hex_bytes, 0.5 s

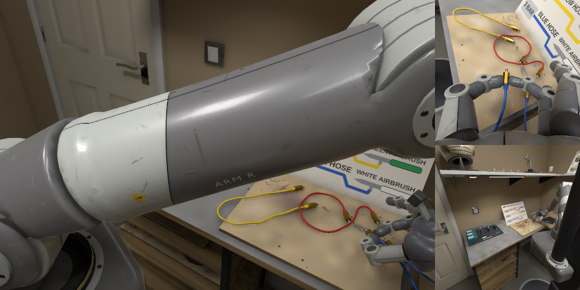R 352 513 453, -35 64 68, 82 -15 56, 7, tips 0 -19 158, 30 94 176, 0 12 161, -30 94 177. Camera 1498, 2 55 84, 100 -3 0

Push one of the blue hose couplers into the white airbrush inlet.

CB26149AEAA45576FFFFF80085F7C180080080080078478A800800800
